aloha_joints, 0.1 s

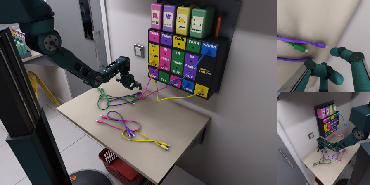R joints -44 31 66 -2 -102 22, 498 343 954, 58 17 -80, 73 33 60, 38, tips 0 30 106, 23 13 153, -22 13 152. Torso joints 823. Base. Camera 338 -815 1713, 12 82 -56, 99 -16 -2
[-0.770, 0.540, 1.158, -0.041, -1.776, 0.390, 0.26, 0.000, 0.030, 0.106, 0.023, 0.013, 0.153, -0.022, 0.013, 0.152, 0.823, 0.000, 0.000, 0.000]

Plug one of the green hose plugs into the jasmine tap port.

[-0.744, 0.550, 1.122, 0.030, -1.751, 0.389, 0.26, 0.000, 0.029, 0.106, 0.022, 0.013, 0.153, -0.023, 0.013, 0.152, 0.823, 0.000, 0.000, 0.000]
